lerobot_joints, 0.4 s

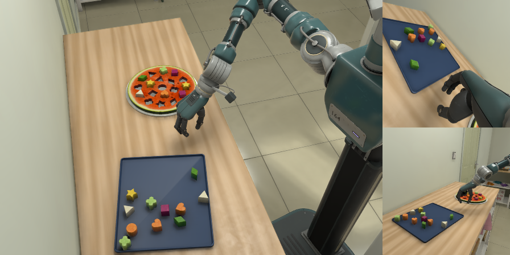R joints 49 98 -75 131 47 -39 50, 392 -328 79, -1 0 -100, 100 8 -1, 32, tips 15 23 124, 24 70 125, 7 71 125, -10 40 66, -21 39 60. Torso joints 741. Base. Camera 803 465 1067, -31 -60 -74, -89 46 0
{"j1.pos": 48.8, "j2.pos": 98.3, "j3.pos": -74.9, "j4.pos": 130.9, "j5.pos": 46.6, "j6.pos": -38.6, "j7.pos": 50.4, "grip.pos": 34, "thumb_x.pos": 15.3, "thumb_y.pos": 23.3, "thumb_z.pos": 124.3, "index_x.pos": 23.6, "index_y.pos": 70.3, "index_z.pos": 125.3, "middle_x.pos": 6.5, "middle_y.pos": 70.9, "middle_z.pos": 125.4, "ring_x.pos": -9.9, "ring_y.pos": 40.0, "ring_z.pos": 66.0, "little_x.pos": -21.2, "little_y.pos": 39.0, "little_z.pos": 59.6, "t1.pos": 741.4, "forward.pos": 0.0, "left.pos": 0.0, "turn_left.pos": 0.0}

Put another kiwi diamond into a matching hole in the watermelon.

{"j1.pos": 49.5, "j2.pos": 84.0, "j3.pos": -70.1, "j4.pos": 128.4, "j5.pos": 54.2, "j6.pos": -43.6, "j7.pos": 33.7, "grip.pos": 33, "thumb_x.pos": 15.4, "thumb_y.pos": 23.5, "thumb_z.pos": 124.3, "index_x.pos": 23.6, "index_y.pos": 70.1, "index_z.pos": 125.3, "middle_x.pos": 6.5, "middle_y.pos": 71.1, "middle_z.pos": 125.4, "ring_x.pos": -9.9, "ring_y.pos": 40.0, "ring_z.pos": 66.0, "little_x.pos": -21.0, "little_y.pos": 38.9, "little_z.pos": 59.7, "t1.pos": 741.5, "forward.pos": 0.0, "left.pos": 0.0, "turn_left.pos": 0.0}
